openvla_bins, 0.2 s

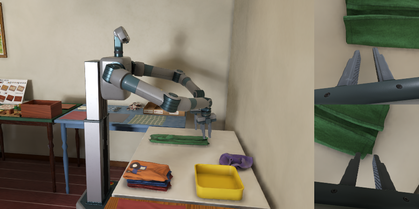R 350 225 1855, 10 92 39, 98 -17 14, 29. L 318 181 2017, 1 99 13, -99 3 -12, 30. Base. Camera 1472, 2 -97 -22

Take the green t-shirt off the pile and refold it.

127 132 132 126 145 143 59 142 137 120 125 145 133 60 128 128 128
